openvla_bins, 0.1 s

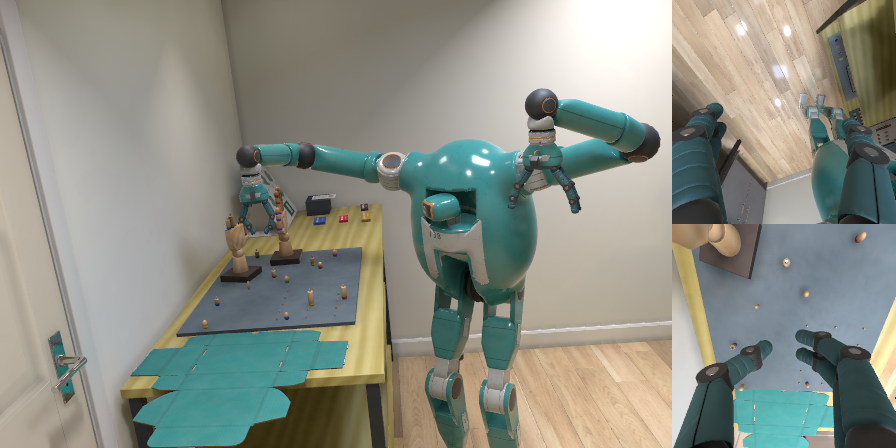R -243 16 1944, 12 95 28, 99 -12 0, 25, tips 0 -22 145, 12 21 146, -12 21 147. L 491 -46 1449, 11 96 26, -82 -6 56, 126, tips 0 75 145, 12 -74 147, -12 -74 147. Base. Camera 1560, -11 -96 -26

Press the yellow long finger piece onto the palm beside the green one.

140 139 117 129 126 128 51 128 128 128 128 128 128 128 128 128 128 128 128 128 128 128 255 128 128 128 128 128 128 128 128 128 128 128 128
